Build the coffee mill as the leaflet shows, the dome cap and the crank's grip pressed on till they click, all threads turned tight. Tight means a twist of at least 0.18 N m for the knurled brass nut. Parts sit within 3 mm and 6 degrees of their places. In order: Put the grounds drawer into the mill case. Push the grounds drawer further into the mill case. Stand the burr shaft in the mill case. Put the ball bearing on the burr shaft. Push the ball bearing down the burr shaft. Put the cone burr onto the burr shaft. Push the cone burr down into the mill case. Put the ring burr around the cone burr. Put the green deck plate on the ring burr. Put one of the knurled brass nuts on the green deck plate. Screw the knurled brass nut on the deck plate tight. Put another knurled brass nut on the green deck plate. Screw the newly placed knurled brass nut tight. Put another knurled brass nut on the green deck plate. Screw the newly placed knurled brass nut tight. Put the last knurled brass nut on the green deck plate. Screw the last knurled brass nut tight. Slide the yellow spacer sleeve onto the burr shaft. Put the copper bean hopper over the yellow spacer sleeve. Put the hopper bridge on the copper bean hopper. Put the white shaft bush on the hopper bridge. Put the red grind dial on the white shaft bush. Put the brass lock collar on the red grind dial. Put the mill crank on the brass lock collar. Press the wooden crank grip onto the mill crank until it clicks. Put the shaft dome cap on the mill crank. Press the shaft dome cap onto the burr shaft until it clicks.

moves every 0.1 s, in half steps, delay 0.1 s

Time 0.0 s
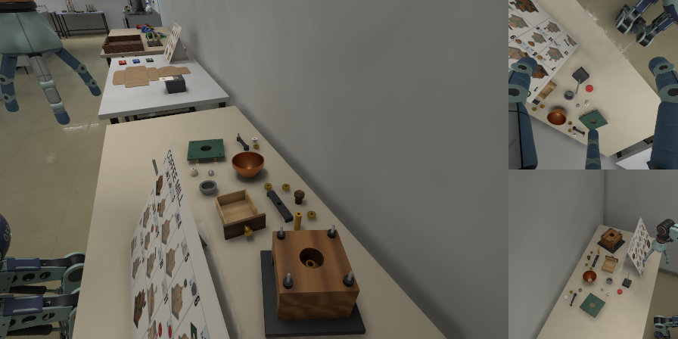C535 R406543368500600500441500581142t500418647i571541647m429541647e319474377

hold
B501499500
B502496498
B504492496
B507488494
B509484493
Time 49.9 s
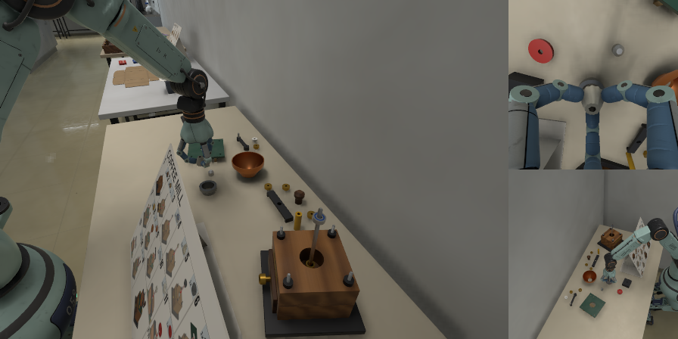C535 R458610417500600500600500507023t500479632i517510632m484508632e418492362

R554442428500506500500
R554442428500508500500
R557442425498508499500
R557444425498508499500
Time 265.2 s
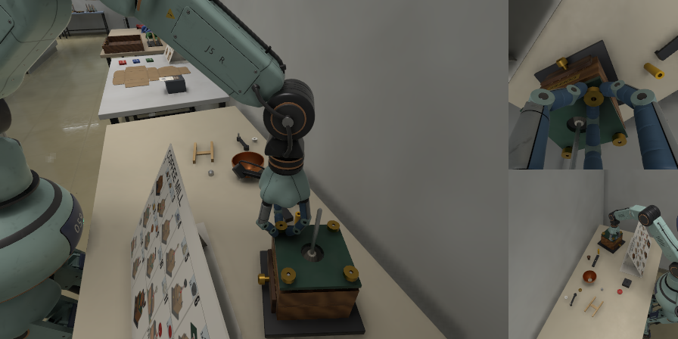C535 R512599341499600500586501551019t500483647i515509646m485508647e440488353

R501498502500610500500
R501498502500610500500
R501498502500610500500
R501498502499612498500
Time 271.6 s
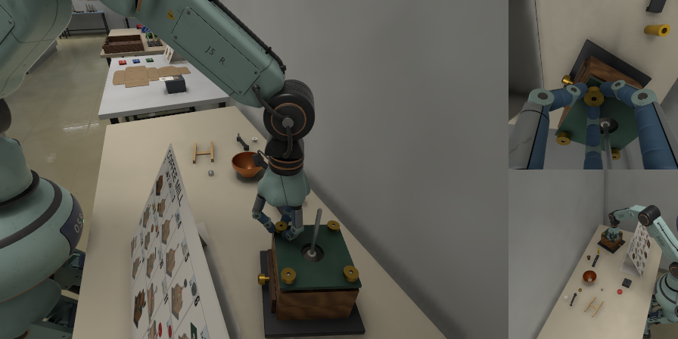C535 R512599341499600500600501491019t500483646i516509646m485509646e440488353

R501498502499612498500
R501498502499610498500
R501498502500610500500
R501498502500610500500
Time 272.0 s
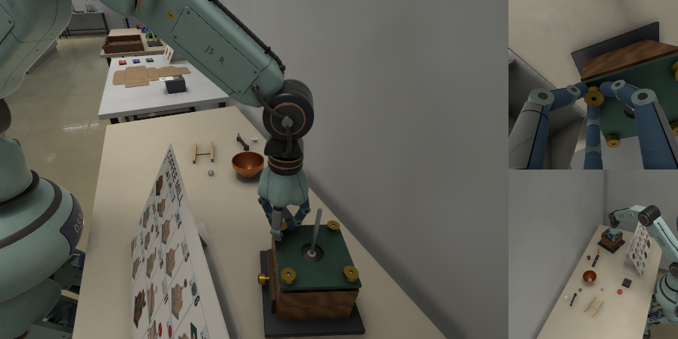C535 R511599341499600499560500420019t500483646i516509646m485509646e440488353

R502498501499612498500
R502498501499610498500
R502498499500612500500
R502498499500612500500
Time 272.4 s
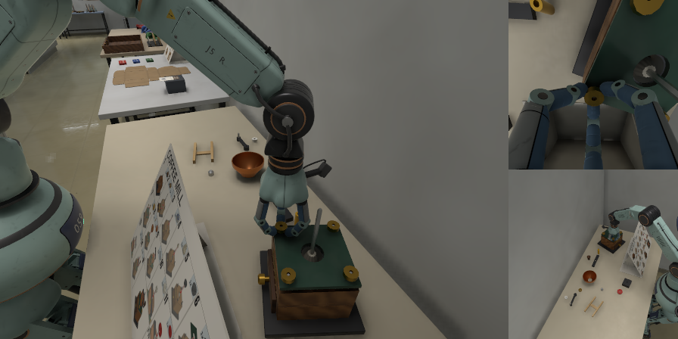C535 R512599341499600499482499402019t500483646i516509646m485509646e440488353

R502498499499612498500
R502498499499610498500t500509496i486494493m514493493
R502498499500610500500t500505498i493497497m507496497
R501498498500614500500t500501500i499500500m499499500
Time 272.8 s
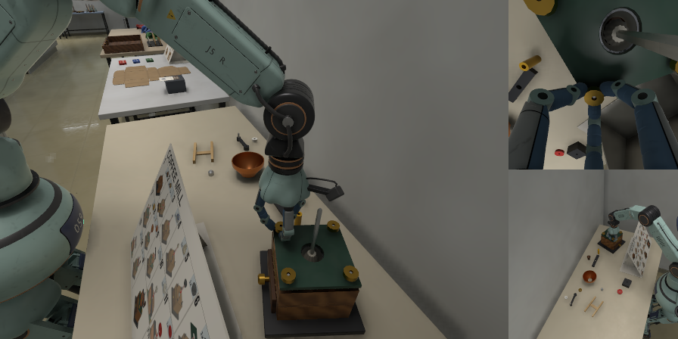C535 R512599341499600500415499448019t500483646i516509646m486510646e441488353

R499498498499560498500t500498500i502501500m498500500
R500498500500472500500t500496500i503502500m496501500
R500500500500410500500
R500500500500390500500i502501500
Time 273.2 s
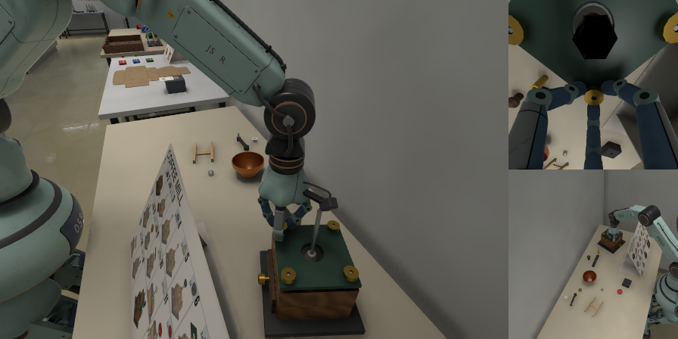C535 R512599341499600500407499463026t500480646i519510647m482511647e440488353

R498500501500390500500t500498500m498501500
R498500501500388500500
R500500500500388500500
R500500500500388500500t500499500i500501500
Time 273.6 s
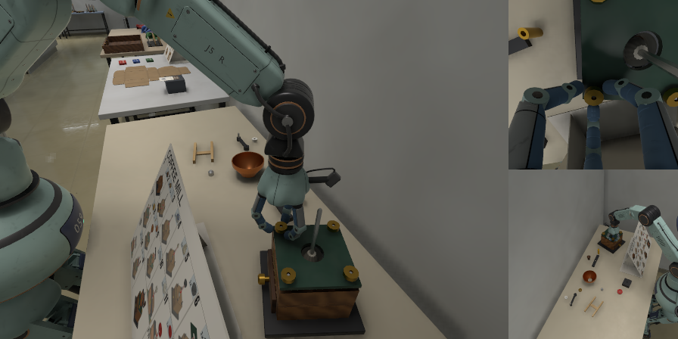C535 R512599341500600500465500406030t500477646i520511647m480512647e440488353

R500500500501388502500
R500500500501390502500
R500500500500390500500
R498500501500388500500
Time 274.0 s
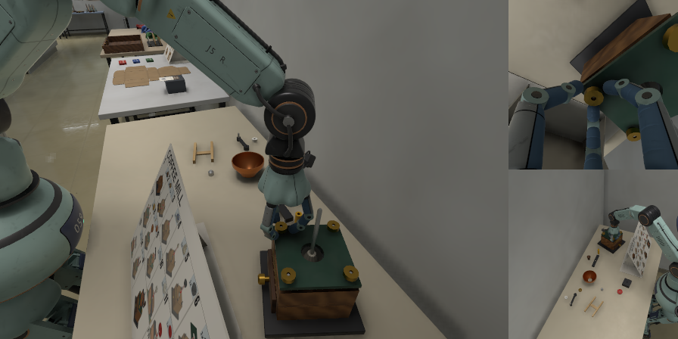C535 R512599341499600500546500411031t500477646i520512647m480512647e440488353

R498500501500388500500
R500500500500390500500
R501500498500388500500
R499500498500388500500
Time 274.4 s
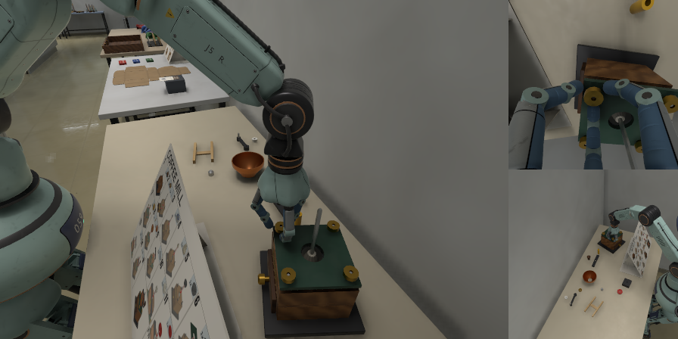C535 R512599341500600500597500475031t500477646i520512647m480512647e440488353

R500500500501390502500
R500500500501390502500
R500500500500388500500
R500500500500392500500
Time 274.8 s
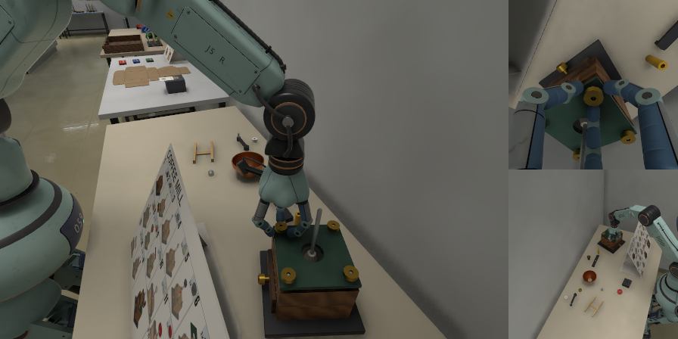C535 R512599341499600500583501556031t500477646i520512647m480512647e440488352

R500500500500390500500
R502500499500388500500
R502500499500388500500
R500500500500390500500
